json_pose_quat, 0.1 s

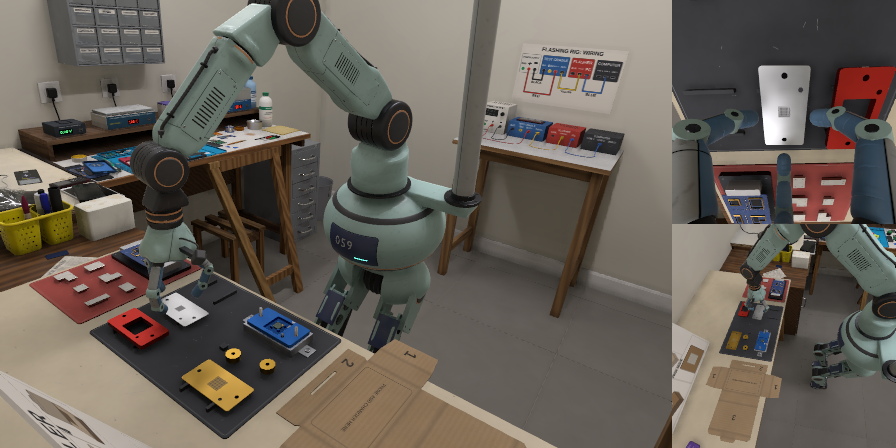R 516 -88 28, 0 0 -100, 85 -52 0, 65, tips 0 -40 142, 35 20 142, -35 20 142. Base. Camera 929 559 514, -75 -52 -41, -59 80 6
{"arm": {"position": [0.516, -0.088, 0.028], "rotation": [0.001, -0.873, -0.488, 0.000], "gripper": 0.065, "thumb": [0.000, -0.040, 0.142], "index": [0.035, 0.020, 0.142], "middle": [-0.035, 0.020, 0.142]}, "base": [0.000, 0.000, 0.000]}

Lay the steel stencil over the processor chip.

{"arm": {"position": [0.516, -0.089, 0.022], "gripper": 0.066, "thumb": [0.000, -0.041, 0.143], "index": [0.036, 0.020, 0.143], "middle": [-0.036, 0.021, 0.143]}}
